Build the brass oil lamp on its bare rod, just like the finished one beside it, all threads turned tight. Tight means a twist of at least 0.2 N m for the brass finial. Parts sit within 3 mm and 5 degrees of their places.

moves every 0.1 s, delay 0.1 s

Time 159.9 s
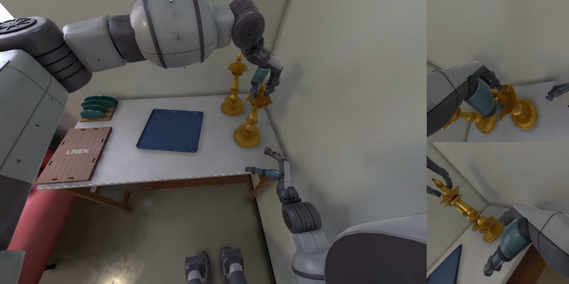C556 R549639320434535567573508568119t521486652i530630654m506630655e581629153 L546586368500600499419499441034t521469653i534416654m509414654e413537326

L501499500501459500500
L501499499501456501500m500501500
L502499499501452501500e536488508
L503499499501447501500
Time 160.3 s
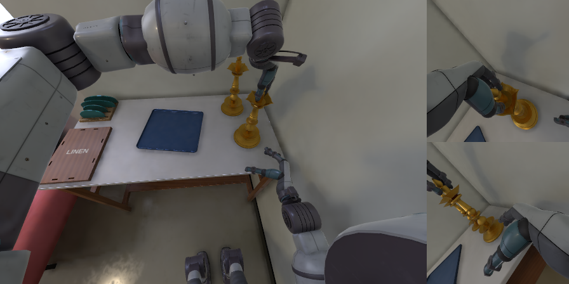C556 R549639320434535567573508568119t521486652i530630654m506630655e581629153 L546586368501600499460499408034t521469653i534415654m509415654e418535327

L503500500501444502500e556492509
L503501500501443502500e562485507
L503499501501442502500e564477503
L502497501501443503500e563472499
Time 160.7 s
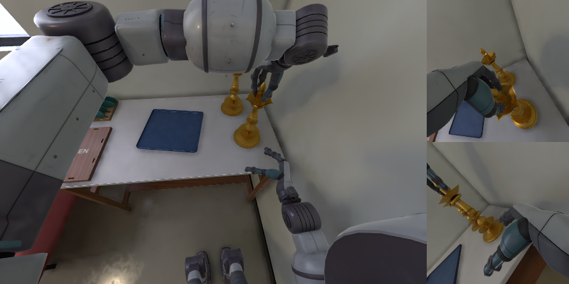C556 R549639321434535567573508568119t521486652i530630654m506630655e580629153 L547587368502600499546498411034t521469653i534415654m509415654e444529330

L500498501501448503500e555480497
L499499502501456502500e544487496
L499499502500473502500
hold
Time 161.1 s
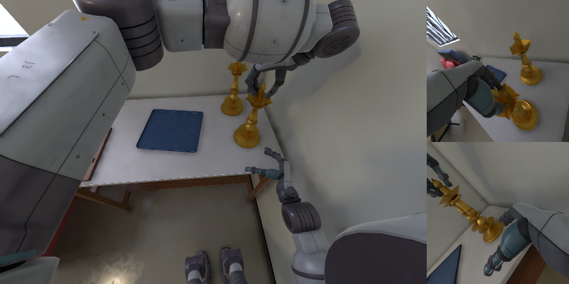C556 R549639321434535567573508568119t521486652i530630654m506630655e580629153 L547586369501600501587499451034t521469653i534415654m509415654e459524330

L499501500500498501500
L499499500
L500499500500500500500
Lt500499500i499501500m500501500
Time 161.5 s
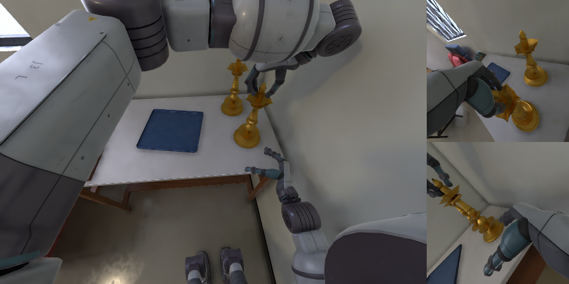C556 R549639321434535567573508568119t521486652i530630654m506630655e580629153 L547586369500600501589500454034t521469653i534415654m509415654e462523329

Lt500495500i499504500m500505500
L500501500500501500500e500496500
Lt500496500i500504500m500505500
L500500500500502500500t500497500i500504500m500505500
